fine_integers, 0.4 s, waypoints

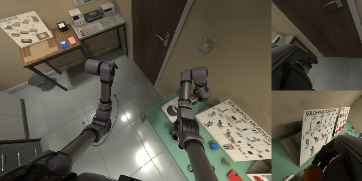R 573 -374 278, 0 0 -100, -43 -90 0, 36, tips 14 21 124, 23 72 126, 5 72 125, -12 65 122, -32 67 109. L 565 262 351, 0 0 -100, -100 0 0, 96, tips 15 12 123, 26 -105 124, 5 -106 125, -16 -106 122, -40 -102 103. Base. Head 13 65. Camera 219 14 922, 40 9 -91, 23 -97 0
57277,-37378,27760,-30606,6973,-48,3602,1434,2057,12397,2269,7165,12570,500,7152,12522,-1241,6546,12182,-3220,6679,10932,56533,26176,35139,-22209,22215,-15,9600,1501,1199,12308,2592,-10545,12443,500,-10621,12530,-1612,-10634,12168,-3973,-10203,10318,0,0,0,2273,11424

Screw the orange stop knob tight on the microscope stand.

57371,-37367,27676,-31391,148,-45,3886,1342,1912,12403,2279,7364,12519,500,7407,12466,-1241,6746,12182,-3221,6879,10932,56536,26168,35142,-22209,22215,-16,9600,1500,1199,12308,2592,-10544,12443,500,-10621,12530,-1612,-10634,12168,-3973,-10203,10318,3,17,-1,2273,11424
